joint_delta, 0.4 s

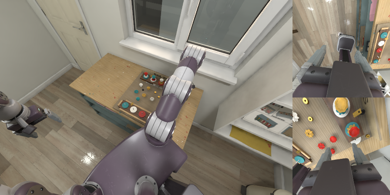R joints 72 53 10 83 2 34 -71, 208 -626 152, 1 1 -100, -5 -100 -1, 69. L joints -2 13 2 109 0 55 2, 415 176 395, 0 0 -100, 0 -100 0, 94. Torso joints 805. Base. Head -43 57. Camera -8 -49 887, 40 -36 -84, -68 -73 0

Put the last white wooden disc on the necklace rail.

R553674451300491570291500 B500500500
